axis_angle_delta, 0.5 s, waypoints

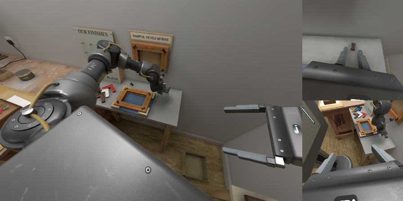R 326 -75 343, -8 79 -61, 97 21 14, 110. L 632 264 52, 67 6 -74, 10 -100 0, 31. Camera 113 42 610, 52 35 -78, 55 -83 0

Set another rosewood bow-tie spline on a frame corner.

right position: 0.0 0.0 0.0
left position: 2.8 0.3 -3.2; rotation: 0.03 0.03 -1.00 0.5
